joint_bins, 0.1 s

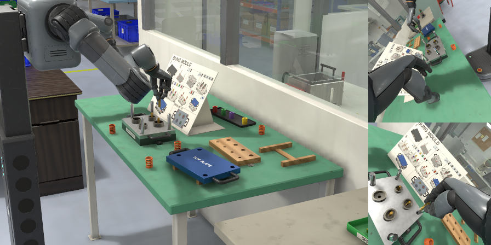R joints 31 41 -64 121 14 -71 56, 475 -3 192, 1 0 -100, 91 42 1, 0, tips 16 36 123, 24 55 126, 6 50 122, -14 43 56. L joints -7 89 -12 103 123 -60 -79, 416 421 192, 0 0 -100, -27 96 0, 61, tips 17 -8 124, 27 -85 125, 6 -86 125, -13 -40 67. Torso joints 822. Base. Camera -330 -2001 828, 39 86 -33, 91 -42 -1

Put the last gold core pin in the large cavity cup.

132 117 123 126 126 122 129 0 128 128 128 128 128 128 128 128 128 128 128 128 128 128 128 128 128 128 128 161 128 128 128 128 128 128 128 128 128 128 128 128 128 128 128 128
